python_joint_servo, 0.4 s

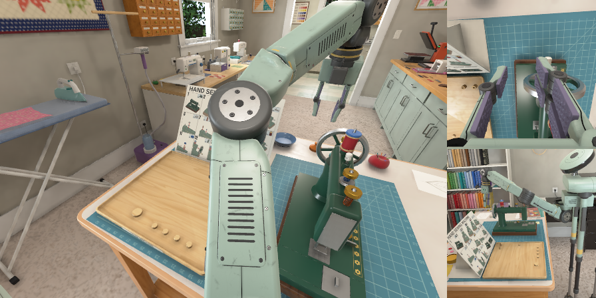R joints -37 122 80 57 70 107 -27, 824 24 277, 15 0 -99, 0 -100 0, 40. Torso joints 615. Base. Head 29 34. Camera 234 42 492, 72 39 -57, 48 -88 0
arm.servo_j([-0.637, 2.134, 1.402, 1.001, 1.225, 1.860, -0.472])
arm.gripper.move(0.040)
torso.move(0.615)
base.move(0.000, 0.000, 0.000)
head.move(0.500, 0.602)

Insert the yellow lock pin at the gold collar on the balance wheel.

arm.servo_j([-0.828, 2.109, 1.251, 1.157, 1.265, 1.847, -0.475])
